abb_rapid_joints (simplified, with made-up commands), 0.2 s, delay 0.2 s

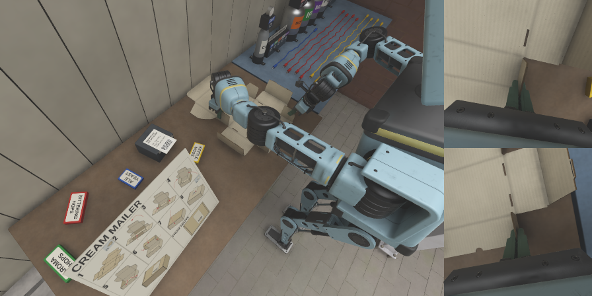R joints 100 37 -109 125 48 -74 92, 408 -127 53, 34 4 -94, 10 -99 -1, 2. L joints 97 4 -95 30 90 -79 -147, 638 135 40, -5 0 -100, -10 99 0, 2. Torso joints 459. Base. Camera 206 652 858, 31 -41 -86, -71 -70 7
T_ROB_R: MoveAbsJ [100.1,37.1,-109.0,125.3,47.7,-74.1,92.1], v10, fine, tool0;
T_ROB_R: g_MoveTo 2.2;
T_ROB_L: MoveAbsJ [97.3,4.0,-94.6,30.4,89.8,-79.1,-147.4], v10, fine, tool0;
T_ROB_L: g_MoveTo 2.2;
Set_torso [459.1];
Set_base [0.0,0.0,0.0];

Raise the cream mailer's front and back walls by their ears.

T_ROB_R: MoveAbsJ [102.6,34.8,-105.5,115.5,67.8,-73.9,80.0], v200, fine, tool0;
T_ROB_R: g_MoveTo 0.0;
T_ROB_L: MoveAbsJ [100.1,16.6,-99.4,60.8,79.0,-69.3,-126.4], v800, fine, tool0;
T_ROB_L: g_MoveTo 0.5;
